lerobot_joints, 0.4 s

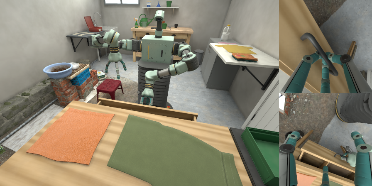R joints 106 46 -84 105 -122 130 104, 466 -239 955, 0 0 -100, 0 100 0, 142, tips 0 -82 147, 71 41 147, -71 41 147. L joints 95 10 -117 104 -160 85 -94, 584 6 750, 65 0 -76, -76 0 -65, 0, tips 0 7 145, 5 -3 146, -4 -3 145. Torso joints 218. Base. Camera 1254 121 1358, -80 -19 -57, -24 97 1
{"right_j1.pos": 106.1, "right_j2.pos": 46.1, "right_j3.pos": -84.1, "right_j4.pos": 105.2, "right_j5.pos": -121.7, "right_j6.pos": 130.2, "right_j7.pos": 104.3, "right_grip.pos": 100, "right_thumb_x.pos": 0.0, "right_thumb_y.pos": -81.8, "right_thumb_z.pos": 146.7, "right_index_x.pos": 70.7, "right_index_y.pos": 40.8, "right_index_z.pos": 146.7, "right_middle_x.pos": -70.7, "right_middle_y.pos": 40.8, "right_middle_z.pos": 146.7, "left_j1.pos": 94.7, "left_j2.pos": 10.5, "left_j3.pos": -117.4, "left_j4.pos": 103.9, "left_j5.pos": -160.3, "left_j6.pos": 85.0, "left_j7.pos": -94.2, "left_grip.pos": 0, "left_thumb_x.pos": 0.0, "left_thumb_y.pos": 6.9, "left_thumb_z.pos": 144.8, "left_index_x.pos": 4.9, "left_index_y.pos": -2.6, "left_index_z.pos": 145.6, "left_middle_x.pos": -4.4, "left_middle_y.pos": -2.6, "left_middle_z.pos": 145.3, "t1.pos": 218.0, "forward.pos": 0.0, "left.pos": 0.0, "turn_left.pos": 0.0}

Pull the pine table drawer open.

{"right_j1.pos": 106.1, "right_j2.pos": 46.2, "right_j3.pos": -84.0, "right_j4.pos": 105.5, "right_j5.pos": -121.7, "right_j6.pos": 130.2, "right_j7.pos": 104.5, "right_grip.pos": 100, "right_thumb_x.pos": 0.0, "right_thumb_y.pos": -81.8, "right_thumb_z.pos": 146.7, "right_index_x.pos": 70.7, "right_index_y.pos": 40.8, "right_index_z.pos": 146.8, "right_middle_x.pos": -70.7, "right_middle_y.pos": 40.8, "right_middle_z.pos": 146.8, "left_j1.pos": 96.7, "left_j2.pos": 9.3, "left_j3.pos": -119.5, "left_j4.pos": 115.3, "left_j5.pos": -164.2, "left_j6.pos": 93.3, "left_j7.pos": -87.6, "left_grip.pos": 29, "left_thumb_x.pos": 0.0, "left_thumb_y.pos": -20.0, "left_thumb_z.pos": 124.2, "left_index_x.pos": -29.2, "left_index_y.pos": 16.9, "left_index_z.pos": 110.6, "left_middle_x.pos": 29.9, "left_middle_y.pos": 16.7, "left_middle_z.pos": 109.6, "t1.pos": 218.2, "forward.pos": 0.1, "left.pos": 0.0, "turn_left.pos": 0.0}
